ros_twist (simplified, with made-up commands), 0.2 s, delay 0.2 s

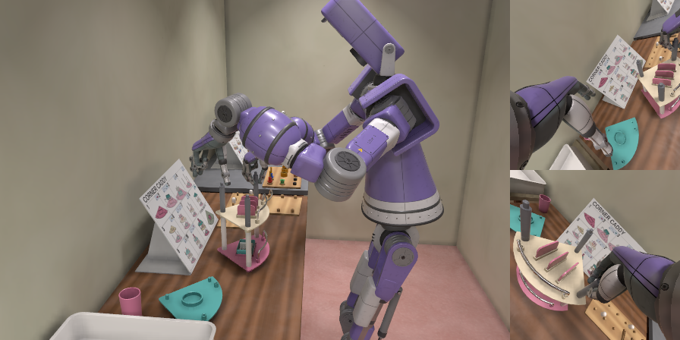R 414 -66 1024, 0 -4 -100, 96 27 -1, 9, tips 15 32 124, 24 55 125, 6 58 125, -10 43 56. L 477 317 1172, 0 0 -100, -82 57 0, 96, tips 15 12 123, 24 -105 124, 6 -106 125, -10 -41 66. Base. Camera 202 1408 1566, 14 -94 -32, -99 -14 -1

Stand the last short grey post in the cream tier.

right_twist: {linear: {x: -0.001, y: 0.000, z: 0.025}, angular: {x: 0.00, y: 0.00, z: 0.00}}
right_gripper: {position: 0.013}
right_thumb: {thumb_x: 0.000, thumb_y: -0.009, thumb_z: 0.003}
right_index: {index_x: 0.000, index_y: 0.008, index_z: 0.002}
right_middle: {middle_x: 0.000, middle_y: 0.010, middle_z: 0.003}
right_ring: {ring_x: 0.000, ring_y: 0.000, ring_z: 0.000}
left_twist: {linear: {x: 0.000, y: 0.000, z: 0.000}, angular: {x: 0.00, y: 0.00, z: 0.00}}
left_gripper: {position: 0.096}
left_thumb: {thumb_x: 0.000, thumb_y: 0.000, thumb_z: 0.000}
left_index: {index_x: 0.000, index_y: 0.000, index_z: 0.000}
left_middle: {middle_x: 0.000, middle_y: 0.000, middle_z: 0.000}
left_ring: {ring_x: 0.000, ring_y: 0.000, ring_z: 0.000}
cmd_vel: {linear: {x: 0.000, y: 0.000}, angular: {z: 0.00}}
